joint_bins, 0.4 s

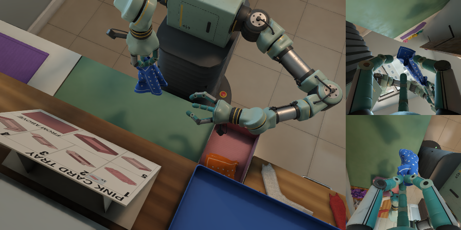R joints 135 14 -97 75 -97 132 30, 441 -46 397, -1 0 -100, -97 25 0, 0, tips 0 -8 147, 8 5 147, -6 1 147. L joints 75 69 -78 119 -44 47 9, 416 133 192, 7 -96 -28, 100 7 0, 50, tips 0 33 147, 29 -17 147, -29 -16 146. Torso joints 249. Base. Camera 877 241 1191, -36 -15 -92, -44 90 3

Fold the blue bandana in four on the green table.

129 127 129 125 126 132 177 61 128 128 128 128 128 128 128 128 128 134 123 118 142 130 103 142 90 128 128 128 128 128 128 128 128 128 128 128 128 128
